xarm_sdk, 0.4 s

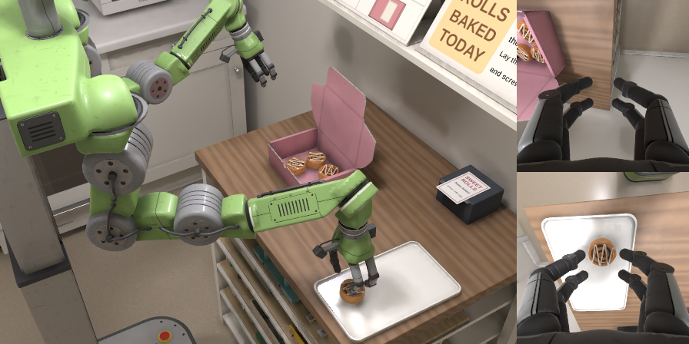R 486 -404 936, 7 0 -100, 3 100 0, 49, tips 18 -32 146, 18 32 147, -18 32 147, -18 -32 147. L 630 290 1032, 34 -20 -92, 3 98 -21, 30, tips 19 23 146, 18 -23 147, -18 -23 146, -18 23 147. Base. Camera -59 -1092 1973, 33 69 -65, 89 -45 -3
right.set_servo_cartesian([486.3, -404.2, 936.3, -180.0, 4.1, 178.4])
right.set_gripper_position(328)
right.move_thumb(18.3, -32.4, 146.5)
right.move_index(18.4, 32.2, 146.8)
right.move_middle(-18.4, 32.2, 146.9)
right.move_ring(-18.4, -32.1, 146.8)
left.set_servo_cartesian([629.8, 289.9, 1031.8, -167.3, 19.7, -177.3])
left.set_gripper_position(201)
left.move_thumb(18.5, 22.8, 146.4)
left.move_index(18.4, -23.0, 146.6)
left.move_middle(-18.4, -22.7, 146.2)
left.move_ring(-18.4, 23.0, 146.8)
base.move(0.0, 0.0, 0.0)

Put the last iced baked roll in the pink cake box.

right.set_servo_cartesian([488.1, -404.6, 898.0, -179.9, 4.1, 178.5])
right.set_gripper_position(410)
right.move_thumb(18.3, -38.5, 146.5)
right.move_index(18.4, 38.4, 146.8)
right.move_middle(-18.4, 38.4, 146.9)
right.move_ring(-18.4, -39.2, 146.8)
left.set_servo_cartesian([630.0, 289.8, 1031.7, -167.3, 19.7, -177.3])
left.move_thumb(19.0, 22.9, 146.3)
left.move_index(18.4, -23.3, 146.7)
left.move_middle(-18.4, -22.1, 146.3)
left.move_ring(-18.4, 22.1, 146.3)
